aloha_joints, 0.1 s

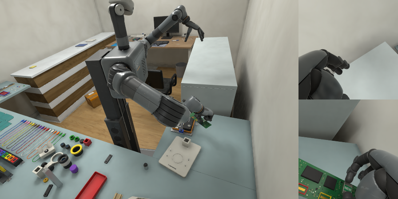R joints 71 51 -110 113 15 -40 89, 497 -26 146, 0 -1 -100, 85 52 0, 7, tips 17 30 108, 25 62 109, 6 45 64, -13 42 57. L joints -17 76 51 126 84 -91 21, 428 456 525, 0 0 -100, -100 0 0, 96, tips 17 13 122, 29 -106 123, 6 -107 125, -18 -107 121. Torso joints 792. Base. Camera 386 -788 877, -24 78 -58, 97 20 -12
[-0.298, 1.323, 0.884, 2.193, 1.474, -1.582, 0.363, 1.00, 0.017, 0.013, 0.122, 0.029, -0.106, 0.123, 0.006, -0.107, 0.125, -0.018, -0.107, 0.121, 1.247, 0.895, -1.918, 1.967, 0.254, -0.703, 1.559, 0.07, 0.017, 0.030, 0.108, 0.025, 0.062, 0.109, 0.006, 0.045, 0.064, -0.013, 0.042, 0.057, 0.792, 0.000, 0.000, 0.000]

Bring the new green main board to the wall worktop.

[-0.298, 1.323, 0.884, 2.193, 1.474, -1.582, 0.363, 1.00, 0.017, 0.013, 0.122, 0.029, -0.106, 0.124, 0.006, -0.107, 0.125, -0.018, -0.107, 0.121, 1.252, 0.935, -1.912, 1.917, 0.293, -0.639, 1.527, 0.00, 0.019, 0.043, 0.103, 0.024, 0.050, 0.103, 0.006, 0.045, 0.064, -0.013, 0.041, 0.057, 0.792, 0.000, 0.000, 0.000]
